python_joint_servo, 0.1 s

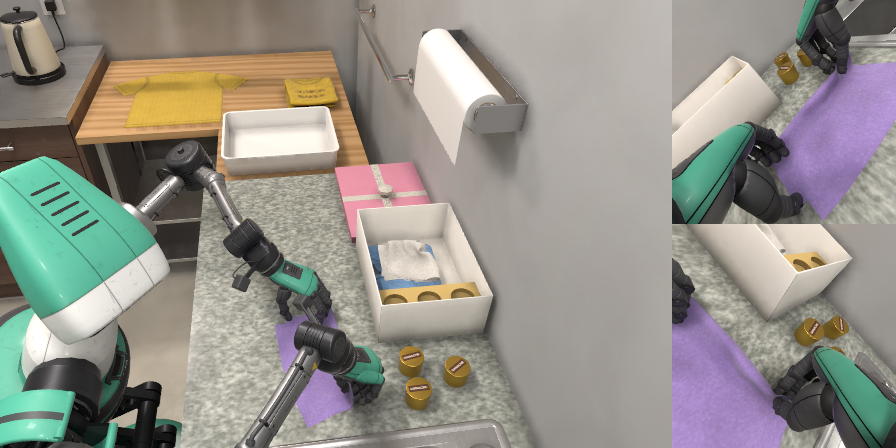R joints 134 44 -96 98 94 -72 37, 604 -109 23, -18 1 -98, 93 33 -17, 0, tips 15 39 123, 20 52 126, 4 51 125, -13 47 122, -28 49 109. L joints 137 52 -97 125 75 -69 64, 534 75 17, 5 -7 -100, -96 26 -7, 49, tips 15 -15 124, 21 -79 125, 4 -79 126, -12 -79 122, -27 -82 109. Torso joints 74. Base. Camera 498 -669 890, 11 76 -64, 99 -13 0
right.servo_j([2.338, 0.771, -1.680, 1.705, 1.634, -1.262, 0.651])
right.gripper.move(0.000)
right.move_thumb(0.015, 0.039, 0.123)
right.move_index(0.020, 0.052, 0.126)
right.move_middle(0.004, 0.051, 0.125)
right.move_ring(-0.013, 0.047, 0.122)
right.move_little(-0.028, 0.049, 0.109)
left.servo_j([2.386, 0.911, -1.687, 2.184, 1.310, -1.199, 1.120])
left.gripper.move(0.049)
left.move_thumb(0.015, -0.015, 0.124)
left.move_index(0.021, -0.079, 0.125)
left.move_middle(0.004, -0.079, 0.126)
left.move_ring(-0.012, -0.079, 0.122)
left.move_little(-0.027, -0.082, 0.109)
torso.move(0.074)
base.move(0.000, 0.000, 0.000)

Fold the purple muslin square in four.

right.servo_j([2.344, 0.771, -1.676, 1.707, 1.636, -1.266, 0.653])
right.move_thumb(0.016, 0.046, 0.121)
right.move_index(0.020, 0.046, 0.123)
right.move_middle(0.004, 0.050, 0.124)
right.move_ring(-0.013, 0.048, 0.122)
left.servo_j([2.384, 0.891, -1.682, 2.147, 1.368, -1.219, 1.089])
left.gripper.move(0.053)
left.move_thumb(0.015, -0.011, 0.125)
left.move_middle(0.004, -0.078, 0.125)
left.move_little(-0.027, -0.081, 0.109)
